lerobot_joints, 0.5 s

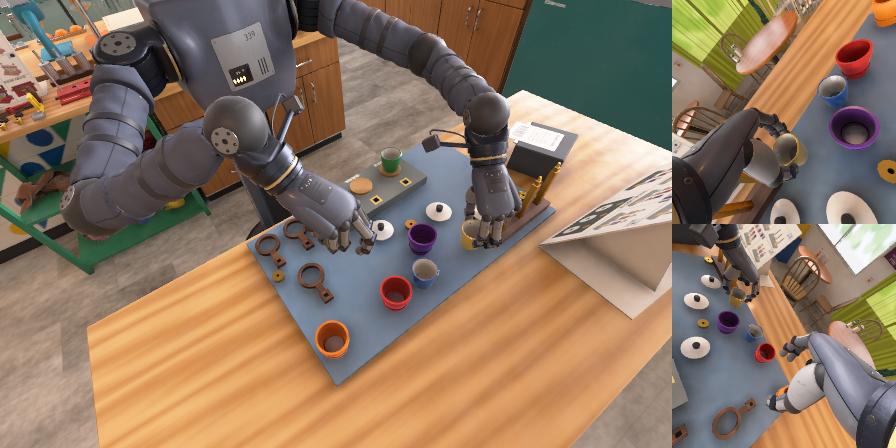R joints 71 34 -53 95 61 -81 20, 610 -120 194, 0 0 -100, 87 50 0, 64, tips 15 7 124, 24 86 125, 6 86 125, -10 40 66, -21 39 59. L joints 68 28 -63 67 64 -60 4, 704 144 70, 0 0 -100, -87 50 0, 42, tips 15 -18 124, 24 -75 126, 6 -75 125, -10 -41 57, -21 -40 52. Torso joints 700. Base. Camera 860 -269 589, -54 32 -78, 61 78 -10
{"right_j1.pos": 70.6, "right_j2.pos": 34.2, "right_j3.pos": -53.3, "right_j4.pos": 95.5, "right_j5.pos": 61.4, "right_j6.pos": -81.4, "right_j7.pos": 20.3, "right_grip.pos": 67, "right_thumb_x.pos": 15.0, "right_thumb_y.pos": 7.0, "right_thumb_z.pos": 124.5, "right_index_x.pos": 24.0, "right_index_y.pos": 86.2, "right_index_z.pos": 125.5, "right_middle_x.pos": 6.0, "right_middle_y.pos": 85.9, "right_middle_z.pos": 125.3, "right_ring_x.pos": -9.7, "right_ring_y.pos": 39.9, "right_ring_z.pos": 66.2, "right_little_x.pos": -21.4, "right_little_y.pos": 38.7, "right_little_z.pos": 59.5, "left_j1.pos": 68.3, "left_j2.pos": 28.0, "left_j3.pos": -63.4, "left_j4.pos": 67.2, "left_j5.pos": 63.8, "left_j6.pos": -59.6, "left_j7.pos": 4.1, "left_grip.pos": 44, "left_thumb_x.pos": 14.6, "left_thumb_y.pos": -18.5, "left_thumb_z.pos": 124.1, "left_index_x.pos": 24.1, "left_index_y.pos": -75.4, "left_index_z.pos": 125.5, "left_middle_x.pos": 6.3, "left_middle_y.pos": -75.2, "left_middle_z.pos": 125.1, "left_ring_x.pos": -9.7, "left_ring_y.pos": -41.3, "left_ring_z.pos": 57.3, "left_little_x.pos": -21.4, "left_little_y.pos": -40.5, "left_little_z.pos": 51.8, "t1.pos": 699.7, "forward.pos": 0.0, "left.pos": 0.0, "turn_left.pos": 0.0}

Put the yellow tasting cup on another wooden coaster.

{"right_j1.pos": 70.6, "right_j2.pos": 34.2, "right_j3.pos": -53.3, "right_j4.pos": 95.4, "right_j5.pos": 61.4, "right_j6.pos": -81.4, "right_j7.pos": 20.2, "right_grip.pos": 67, "right_thumb_x.pos": 15.3, "right_thumb_y.pos": 6.6, "right_thumb_z.pos": 124.5, "right_index_x.pos": 24.0, "right_index_y.pos": 86.4, "right_index_z.pos": 125.5, "right_middle_x.pos": 6.0, "right_middle_y.pos": 86.1, "right_middle_z.pos": 125.4, "right_ring_x.pos": -9.8, "right_ring_y.pos": 40.1, "right_ring_z.pos": 65.4, "right_little_x.pos": -21.3, "right_little_y.pos": 38.7, "right_little_z.pos": 59.6, "left_j1.pos": 71.0, "left_j2.pos": 33.2, "left_j3.pos": -64.2, "left_j4.pos": 89.8, "left_j5.pos": 60.4, "left_j6.pos": -69.8, "left_j7.pos": 21.6, "left_grip.pos": 28, "left_thumb_x.pos": 16.6, "left_thumb_y.pos": -30.5, "left_thumb_z.pos": 123.1, "left_index_x.pos": 23.4, "left_index_y.pos": -69.4, "left_index_z.pos": 124.5, "left_middle_x.pos": 6.2, "left_middle_y.pos": -69.7, "left_middle_z.pos": 123.9, "left_ring_x.pos": -10.2, "left_ring_y.pos": -41.9, "left_ring_z.pos": 56.5, "left_little_x.pos": -21.3, "left_little_y.pos": -41.3, "left_little_z.pos": 50.8, "t1.pos": 699.8, "forward.pos": 0.2, "left.pos": 0.0, "turn_left.pos": 0.0}
